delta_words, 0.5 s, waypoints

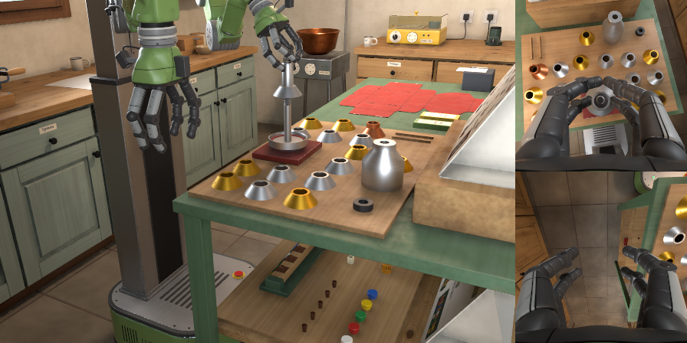R -158 251 787, 0 100 0, 49 0 87, 62, tips 18 -39 147, 18 39 147, -18 39 147, -18 -39 147. L 80 217 1274, 45 82 -36, -63 0 -78, 0, tips 18 10 143, 18 -6 142, -18 -20 146, -18 20 146. Base. Camera 481, -1 38 93, 100 3 0

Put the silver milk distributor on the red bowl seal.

R right 0 open 1t500500500i500500500m500500500r500500500 L down 66 open 1t500500500i500501499m500516494r500485494 B500500500
